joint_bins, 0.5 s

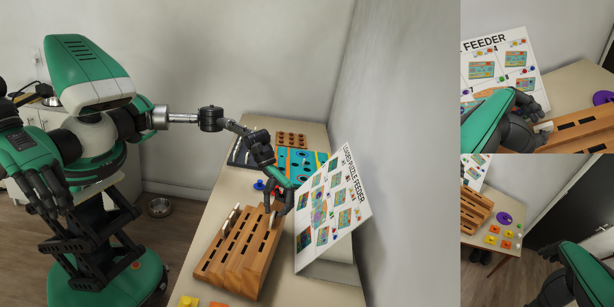R joints 32 115 25 107 113 -85 26, 438 -348 366, 0 0 -100, 100 0 0, 96, tips 15 -12 123, 21 106 124, 4 106 125, -13 107 122, -28 104 102. L joints 109 34 -80 70 76 -60 63, 744 113 164, 7 -48 -88, -97 -24 5, 20, tips 15 -29 125, 24 -64 126, 7 -64 125, -10 -40 66, -21 -39 59. Torso joints 131. Base. Camera 972 -601 755, -42 77 -48, 86 51 7

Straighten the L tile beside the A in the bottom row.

128 128 128 128 128 128 128 255 128 128 128 128 128 128 128 128 128 128 128 128 128 128 128 147 129 119 147 122 104 138 54 128 128 128 128 128 128 128 128 128 128 128 128 128 128 128 128 128 128 128
